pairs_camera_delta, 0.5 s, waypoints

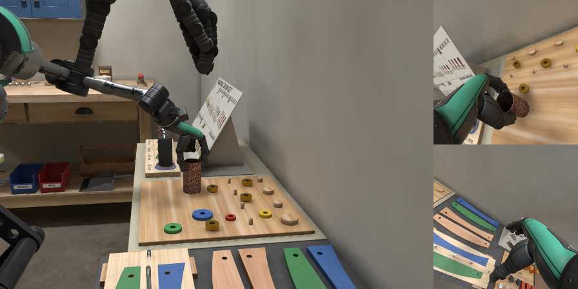R -73 -85 410, -1 96 27, 99 -2 12, 96, tips 15 -12 123, 21 106 124, 4 106 125, -13 107 122, -28 104 102. L -68 56 1142, 0 96 28, -78 18 -61, 44, tips 15 -17 124, 23 -76 125, 6 -76 125, -10 -40 64, -21 -39 57. Base. Camera 445, 1 -96 -27

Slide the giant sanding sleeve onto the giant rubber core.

R: position x=+0 y=+0 z=+0 thumb thumb_x=+0 thumb_y=+0 thumb_z=+0 | L: position x=+0 y=-20 z=-5 grip=-15 thumb thumb_x=+1 thumb_y=-13 thumb_z=-2 index index_x=+0 index_y=+8 index_z=-1 middle middle_x=-1 middle_y=+6 middle_z=-1 ring ring_x=+0 ring_y=+0 ring_z=-5 little little_x=+0 little_y=-1 little_z=-4 | base forward=+0 left=+0 turn_left=+0.0
